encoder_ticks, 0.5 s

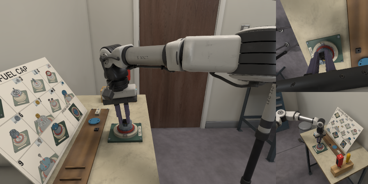R joints -51 104 97 91 72 88 -131, 764 57 78, -12 -1 -99, 99 7 -12, 16. Torso joints 623. Camera 681 565 385, 6 -93 -37, -100 -6 -1
1464,3228,3149,3082,2864,3052,552,16,623

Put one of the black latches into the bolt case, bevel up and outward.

1465,3225,3155,3085,2868,3047,540,10,623
